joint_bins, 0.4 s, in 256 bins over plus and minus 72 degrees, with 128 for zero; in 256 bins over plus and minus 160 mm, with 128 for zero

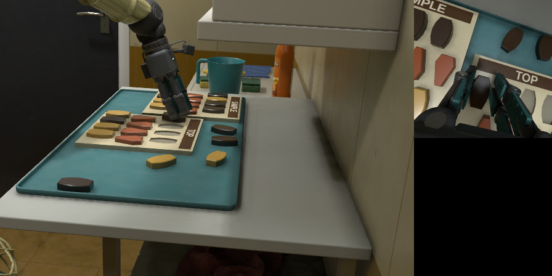R joints 131 18 54 103 104 54 67, 772 45 47, 38 6 -92, 14 -99 0, 34. Torso joints 470. Camera 1108 -1146 390, -20 93 -32, 97 23 5

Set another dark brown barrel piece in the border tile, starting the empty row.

131 128 124 135 115 121 140 56 128
